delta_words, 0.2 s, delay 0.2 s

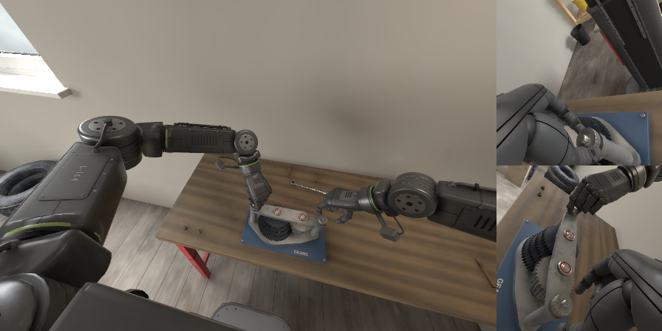R 230 456 235, 0 100 0, -82 0 57, 23, tips 12 15 104, 13 64 106, 5 37 63, -8 34 55, -18 33 50. L 20 479 286, 0 100 0, -47 0 88, 10, tips 17 -24 105, 13 -54 105, 6 -38 53, -8 -36 47, -18 -35 43. Base. Camera 1427, 0 72 69, 100 0 0

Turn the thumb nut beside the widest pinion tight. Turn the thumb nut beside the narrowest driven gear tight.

R right 20 up 46 near 5 tipaway 0 open 1t500500500i500501500m500500500l500500500 L right 1 down 1 near 1 cw 7 close 10t493465482i507535480m500500501r500500500l500500500 B500500500
